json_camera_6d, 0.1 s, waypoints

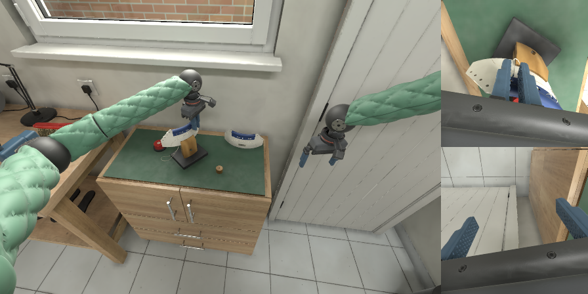R 371 61 731, 0 71 70, -100 6 -6, 110. L -111 -94 856, 1 71 70, -49 61 -62, 12. Base. Camera 724, 0 -71 -70
{"right": {"position": [0.371, 0.061, 0.731], "rotation": [0.085, 0.700, -0.709, -0.996, 0.058, -0.062], "gripper": 0.110}, "left": {"position": [-0.111, -0.094, 0.856], "rotation": [0.870, 0.339, -0.358, -0.493, 0.613, -0.618], "gripper": 0.012}, "base": [0.000, 0.000, 0.000]}

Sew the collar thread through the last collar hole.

{"right": {"position": [0.370, 0.061, 0.731], "rotation": [0.085, 0.701, -0.708, -0.996, 0.059, -0.061], "gripper": 0.110}, "left": {"position": [-0.110, -0.094, 0.856], "rotation": [0.871, 0.344, -0.350, -0.491, 0.615, -0.617], "gripper": 0.017}, "base": [0.000, -0.001, 0.000]}
